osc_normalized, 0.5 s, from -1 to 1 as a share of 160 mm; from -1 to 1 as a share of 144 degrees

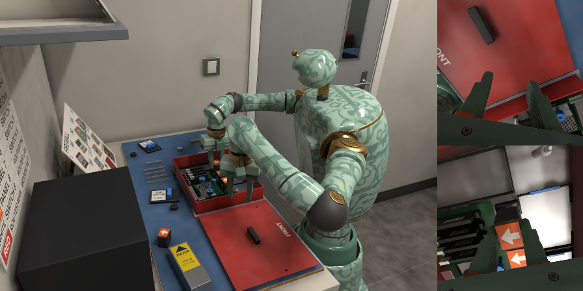R 488 19 70, 0 0 -100, -94 -35 0, 27. L 423 303 128, 0 0 -100, 94 -33 0, 44. Base. Camera 503 1087 703, -2 -89 -46, -100 2 1

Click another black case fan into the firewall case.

[0.003, -0.003, -0.053, 0.000, 0.000, 0.000, 1.00, 0.000, 0.000, 0.000, 0.000, 0.000, 0.000, 0.21, 0.000, 0.000, 0.000]
